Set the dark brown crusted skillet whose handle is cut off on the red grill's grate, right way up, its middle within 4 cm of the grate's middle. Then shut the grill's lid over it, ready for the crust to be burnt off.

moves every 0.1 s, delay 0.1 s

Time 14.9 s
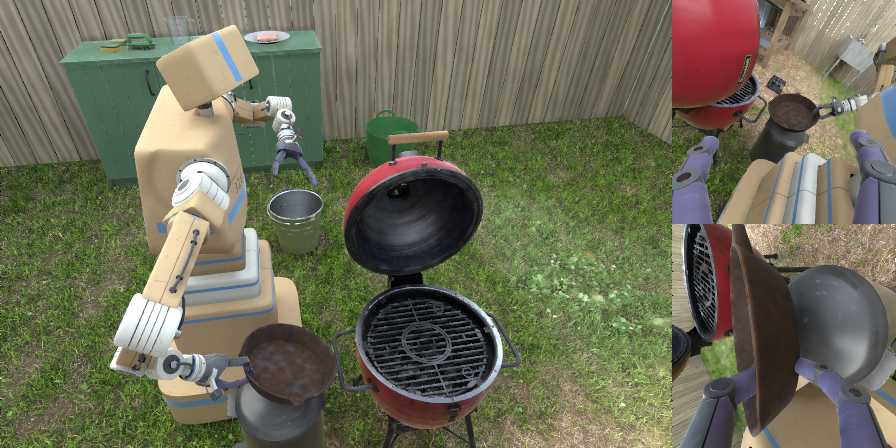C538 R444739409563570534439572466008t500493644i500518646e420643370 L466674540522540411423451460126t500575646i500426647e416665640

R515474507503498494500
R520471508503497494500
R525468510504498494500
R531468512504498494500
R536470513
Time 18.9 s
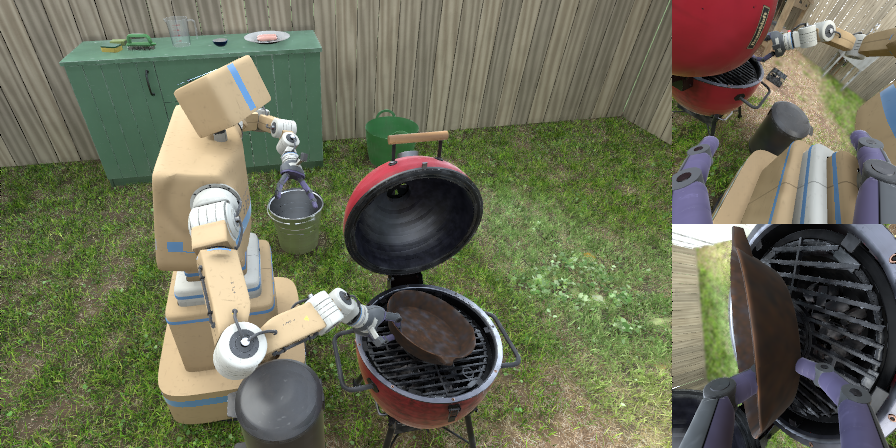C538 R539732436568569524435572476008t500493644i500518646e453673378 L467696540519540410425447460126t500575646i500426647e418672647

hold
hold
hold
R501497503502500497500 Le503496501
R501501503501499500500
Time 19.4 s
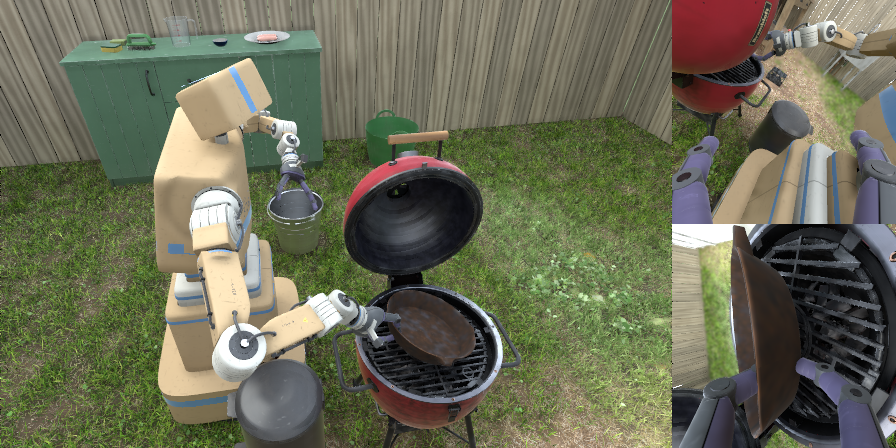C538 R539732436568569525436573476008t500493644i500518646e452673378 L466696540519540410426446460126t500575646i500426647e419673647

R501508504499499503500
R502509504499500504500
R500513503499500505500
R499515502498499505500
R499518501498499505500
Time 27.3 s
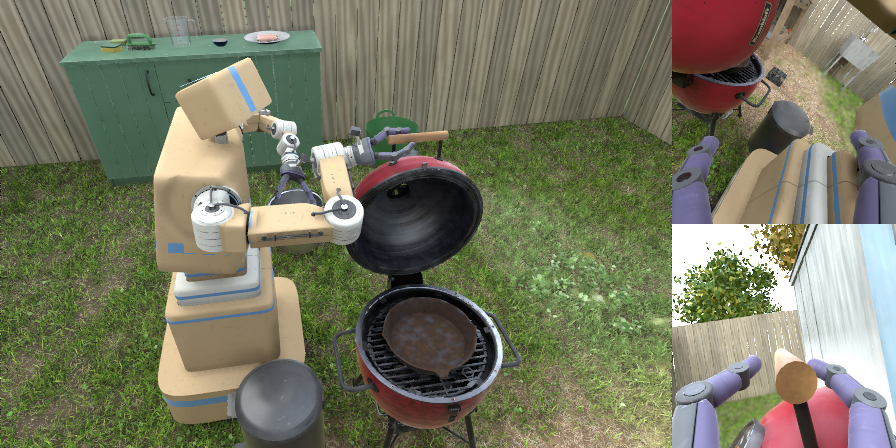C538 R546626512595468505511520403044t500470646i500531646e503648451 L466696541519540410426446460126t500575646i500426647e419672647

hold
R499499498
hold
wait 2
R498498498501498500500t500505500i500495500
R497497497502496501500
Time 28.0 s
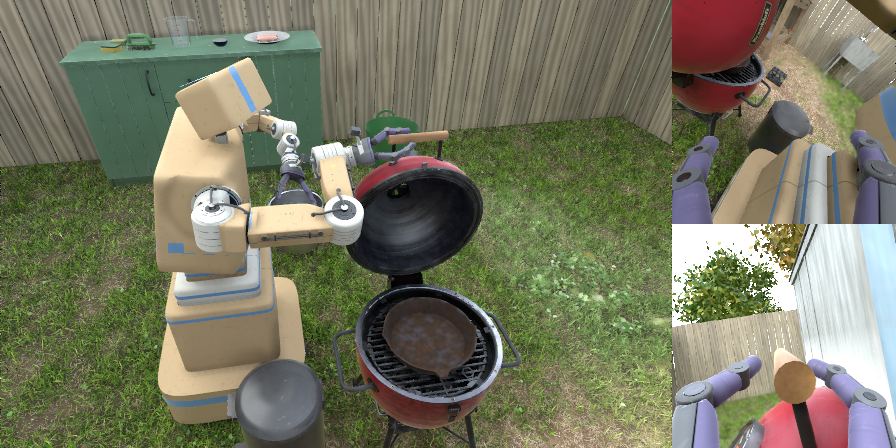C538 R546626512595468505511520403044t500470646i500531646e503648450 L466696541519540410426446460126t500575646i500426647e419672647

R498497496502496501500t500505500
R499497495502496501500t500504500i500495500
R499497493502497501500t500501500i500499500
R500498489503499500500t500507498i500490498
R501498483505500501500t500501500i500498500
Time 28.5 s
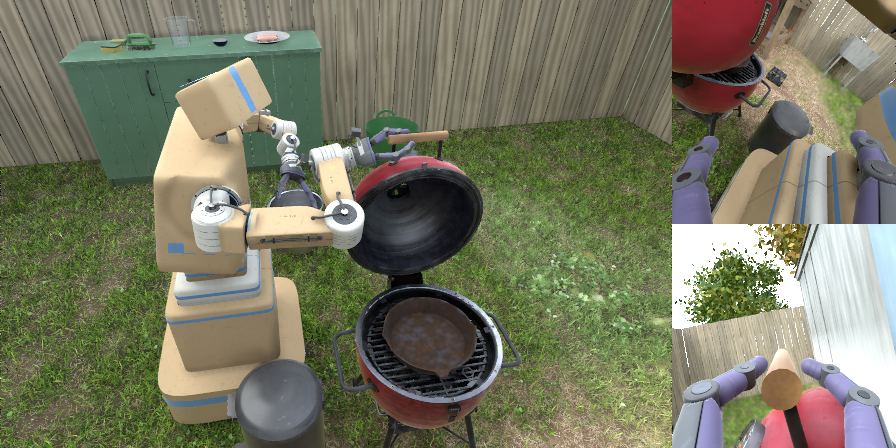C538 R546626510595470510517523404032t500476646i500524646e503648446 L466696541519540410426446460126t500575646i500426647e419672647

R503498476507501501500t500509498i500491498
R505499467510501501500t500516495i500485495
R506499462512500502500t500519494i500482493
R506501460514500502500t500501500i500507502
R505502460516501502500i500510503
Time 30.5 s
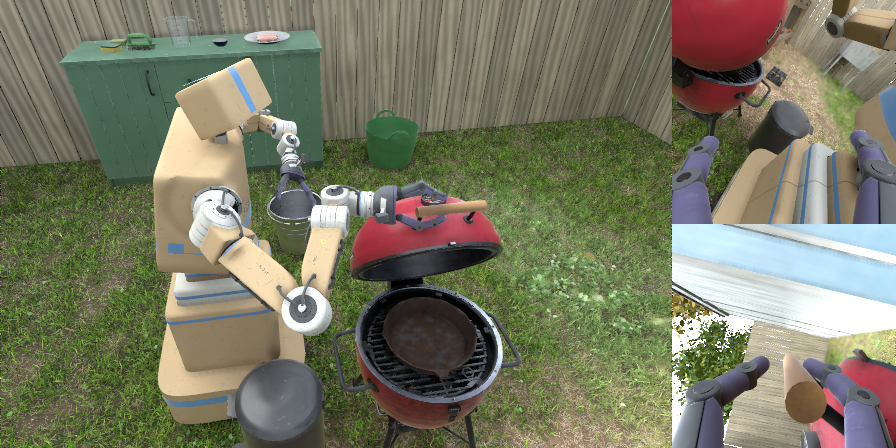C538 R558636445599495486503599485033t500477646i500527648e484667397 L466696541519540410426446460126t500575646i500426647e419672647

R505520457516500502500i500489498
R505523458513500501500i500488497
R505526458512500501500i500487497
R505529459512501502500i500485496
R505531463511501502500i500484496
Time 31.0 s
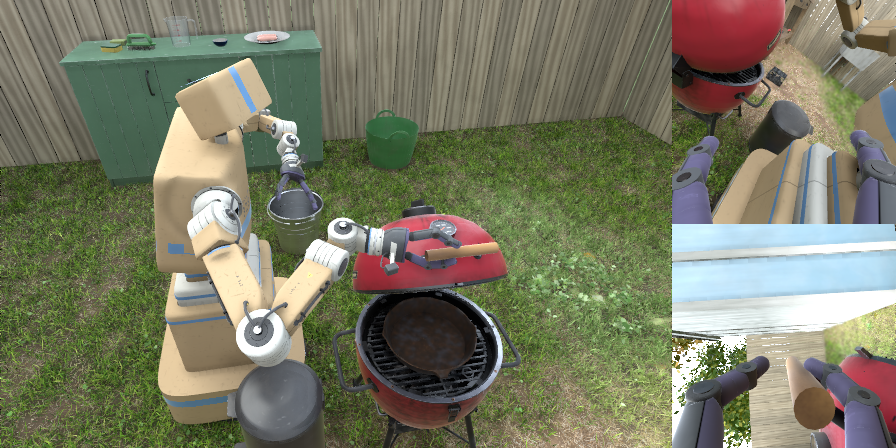C538 R562651422599504485498599512034t500477646i500528648e463664379 L466696540519540410426446460126t500575646i500426647e419672647

R505534465510501501500i500483495
R504537466509501501500i500483495
R504537469509502502500
R504539471508503502500i500484495
R503541473508503502500i500484495
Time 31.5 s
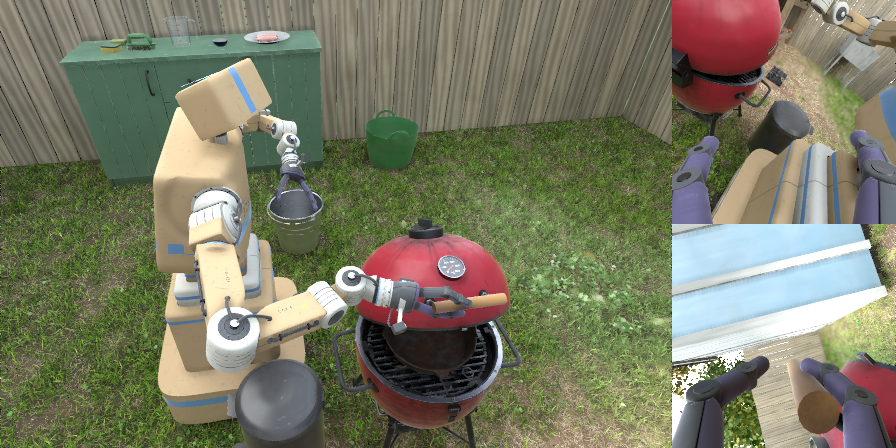C538 R566672402598511484494595530030t500477646i500524647e452657373 L466696540519540410426446460126t500575646i500426647e419672647

R503541476508502502500i500485495
R503542477508502502500
R502543479508503502500
R502543482508503502500
R502542485508502502500i500484494
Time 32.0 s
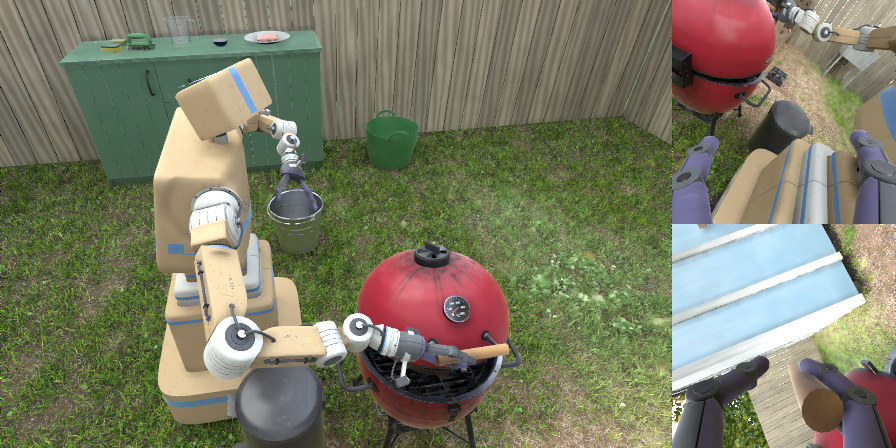C538 R568695388597517482492591542029t500477646i500523647e452665375 L466696540519540410426446460126t500575646i500426647e419671647

R501538488507502502500
R501534490506502502500
R500527494506501501500
R500520496505501500500
R500512498504501500500i500484494
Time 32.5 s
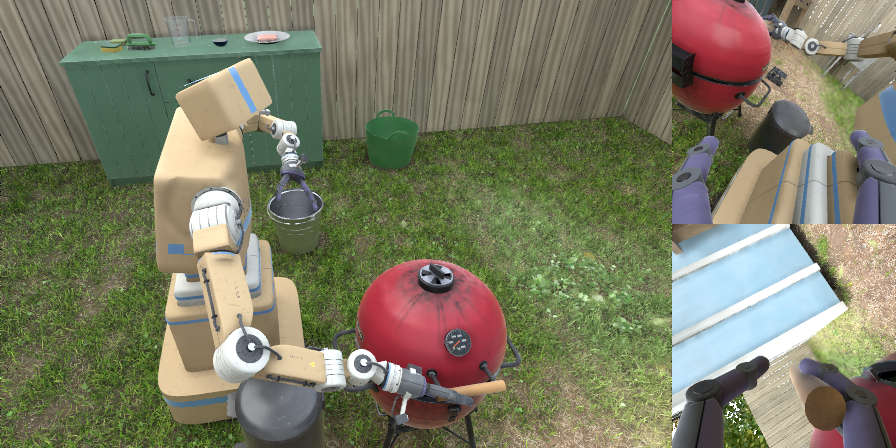C538 R569718380596523481490585552029t500477646i500523646e453678380 L466696540519540410426446460126t500575646i500426647e419671647

R500506500503500501500
R500500501i500483494
hold
hold
hold
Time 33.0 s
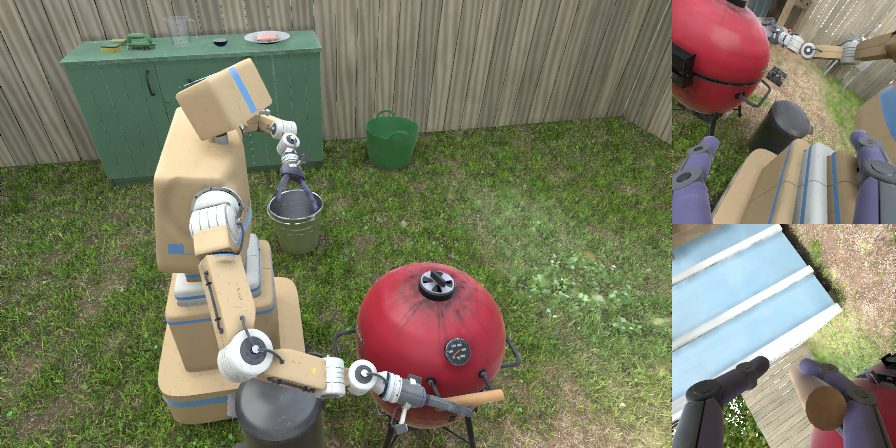C538 R570726378595524481490583555029t500477646i500523646e453682383 L466696540519540410426446460126t500575646i500426647e419671647

R499499501502500500500t500490500i500494497
R499505500503500500500i500496497
R498505500503500500500i500497497
R496505500503500501500i500498498
R492505499i500501499
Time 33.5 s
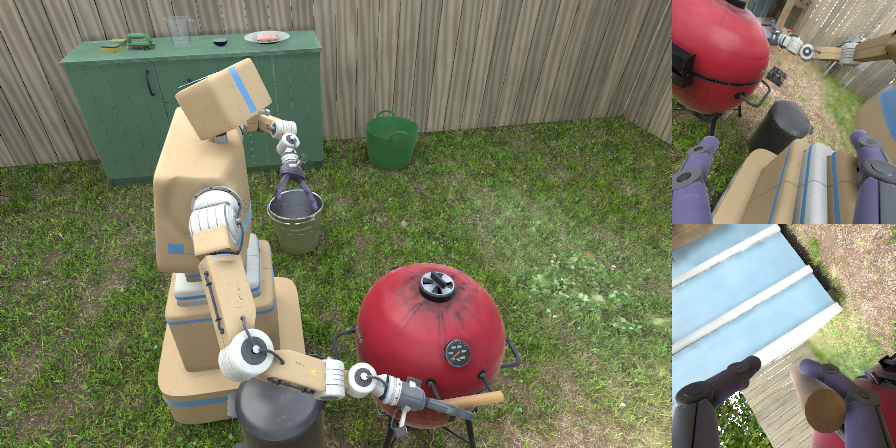C538 R569728378595524481491582557038t500468646i500522645e454683384 L466696540519540410426446460126t500575646i500426647e419671647

R487503499i500506501e495494495
R479500497i500509503
R472498495i500509503
R464496493
R458493492
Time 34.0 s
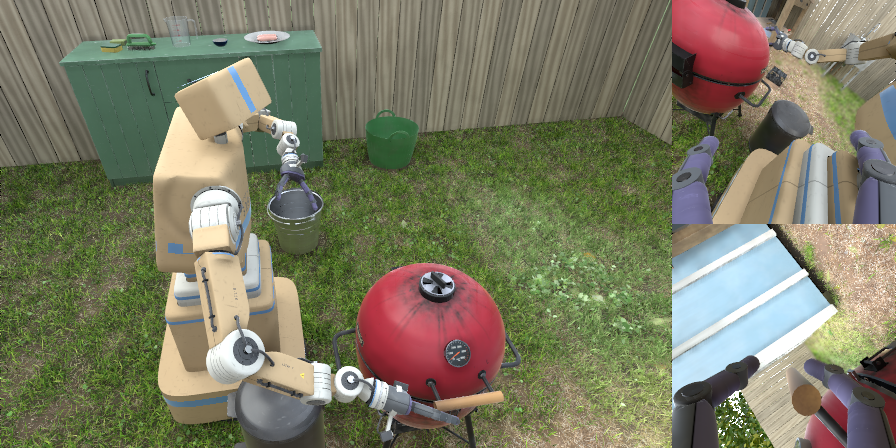C538 R560729376595525482490581558045t500467646i500529646e449679379 L466696540519540410426446460126t500575646i500426647e419672647

R455488492
R457485492
R463484494
R470484495
R477486496
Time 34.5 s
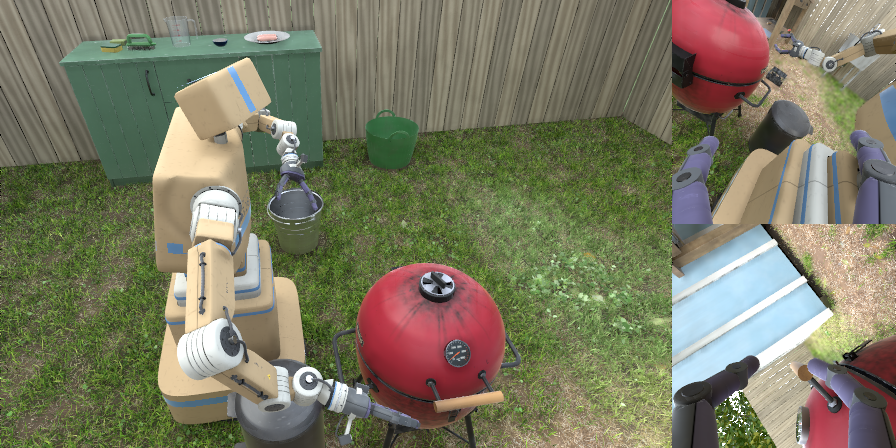C538 R538724371595526482489581558047t500467646i500532647e443660372 L466696540519540410426446460126t500575646i500426647e419672647

R484489497
R491494498
hold
hold
hold
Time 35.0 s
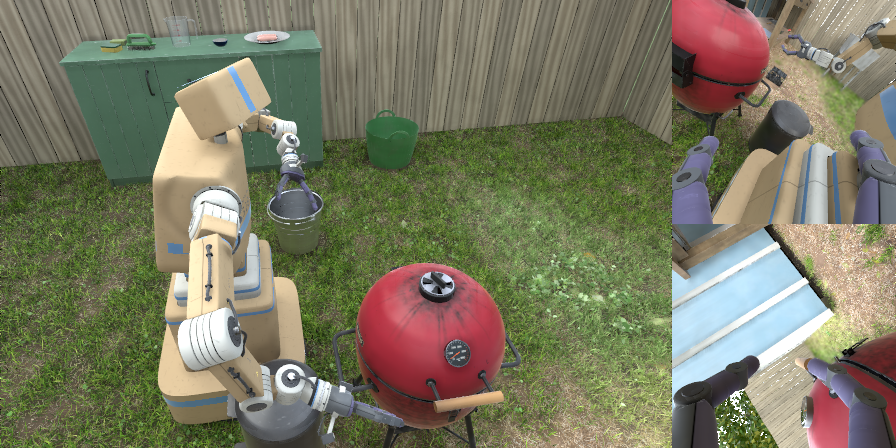C538 R531720370595526482489581558048t500467646i500532647e445653371 L466696540519540410426446460126t500575646i500426647e419672647

hold
hold
R500497502
hold
hold
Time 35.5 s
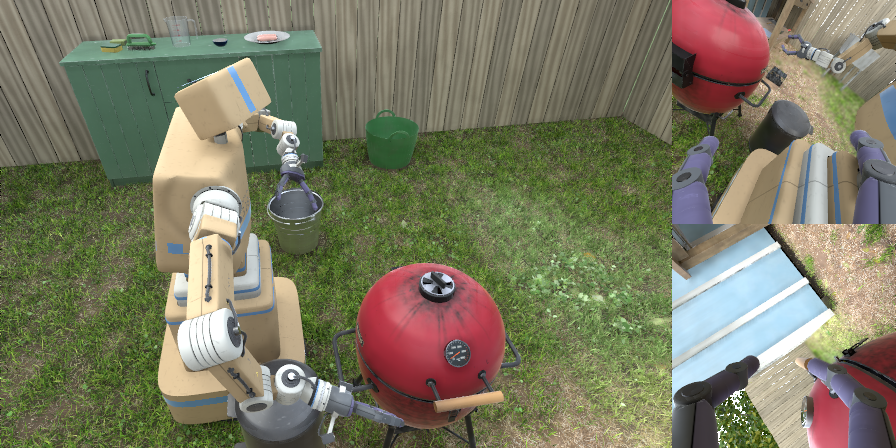C538 R531720370595525482490581558048t500467646i500532647e445653371 L466696540519540410426446460126t500575646i500426647e419672647

R499498501
hold
hold
hold
hold
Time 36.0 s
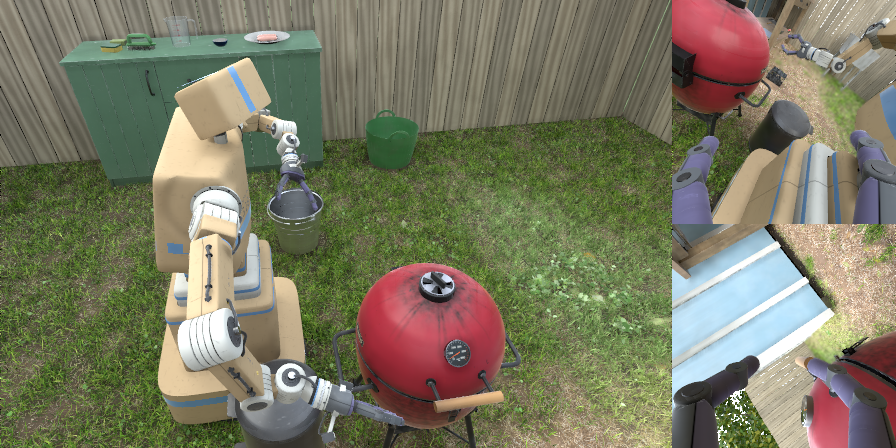C538 R531720370595525482490581558048t500467646i500532647e445653371 L466696540519540410426446460126t500575646i500426647e419672647

hold
hold
hold
hold
hold
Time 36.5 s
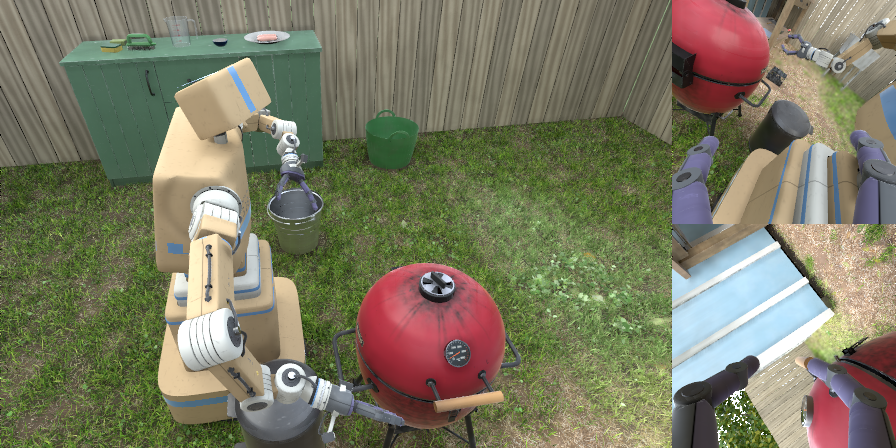C538 R531720370595525482490581558048t500467646i500532647e445653371 L466696540519540410426446460126t500575646i500426647e419672647

hold
hold
hold
hold
hold
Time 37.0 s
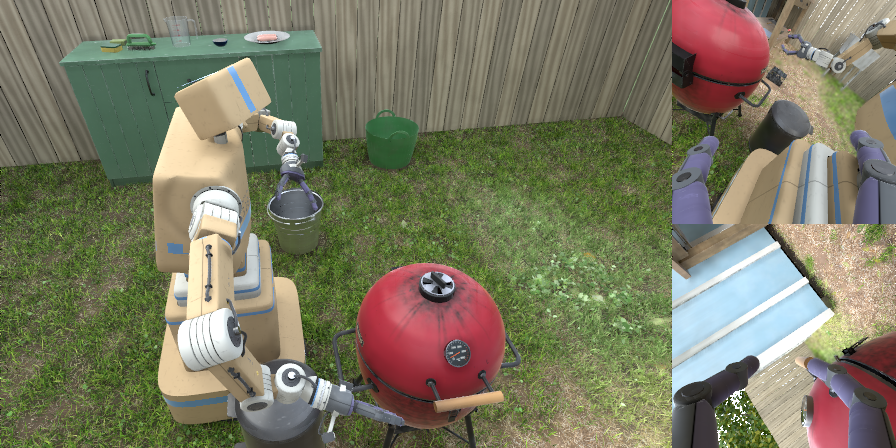C538 R531720370595525482490581558048t500467646i500532647e445653371 L466696540519540410426446460126t500575646i500426647e419672647

hold
hold
hold
hold
hold
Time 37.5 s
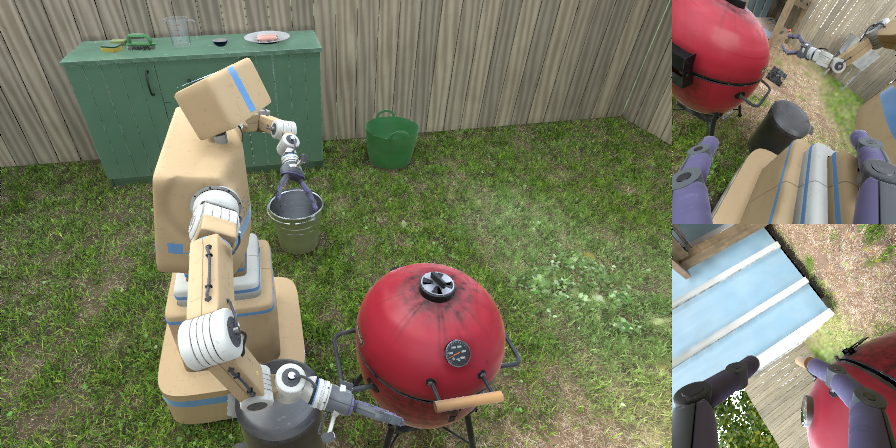C538 R531720370595525482490581558048t500467646i500532647e445653371 L466696540519540410426446460126t500575646i500426647e419672647

hold
hold
hold
hold
hold
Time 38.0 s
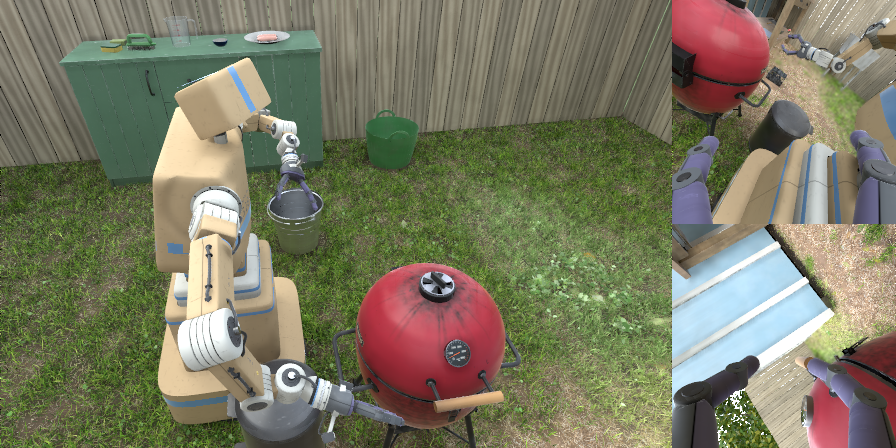C538 R531720370595525482490581558048t500467646i500532647e445653371 L466696540519540410426446460126t500575646i500426647e419672647

done
